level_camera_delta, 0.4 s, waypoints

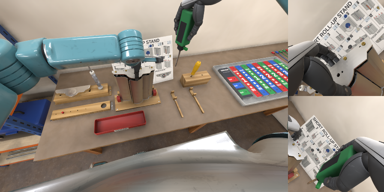R 145 196 398, -1 100 0, -53 -1 85, 36, tips 14 20 124, 23 70 125, 6 71 125. L -41 359 370, 0 100 2, 20 2 -98, 62, tips 15 -9 125, 24 -85 125, 7 -85 125. Base. Camera 624, 0 84 55, 100 0 0

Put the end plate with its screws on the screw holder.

R500499500500500500486t503532491i499484496m499485495 L500470500500500500485t501486499i499507500m499506499 B500500500
